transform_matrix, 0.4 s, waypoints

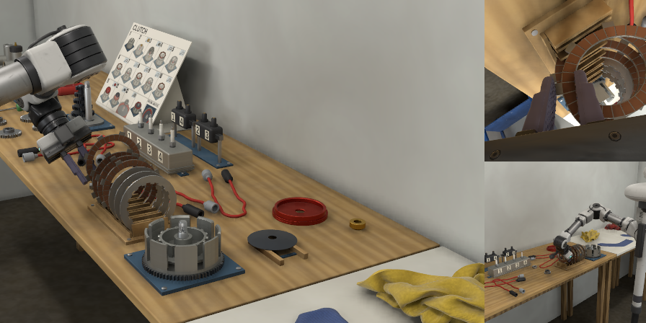R 578 332 84, 49 -50 -71, 87 28 40, 21. Base. Camera 541 -1226 648, 22 92 -33, 97 -23 1
matrix: 0.002 0.870 0.493 0.578 0.817 0.283 -0.503 0.332 -0.577 0.404 -0.710 0.084; gripper: 0.021
base: 0.000 0.000 0.000

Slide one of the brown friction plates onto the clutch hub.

matrix: 0.227 0.797 0.560 0.623 0.936 -0.019 -0.351 0.339 -0.269 0.604 -0.750 0.205; gripper: 0.011
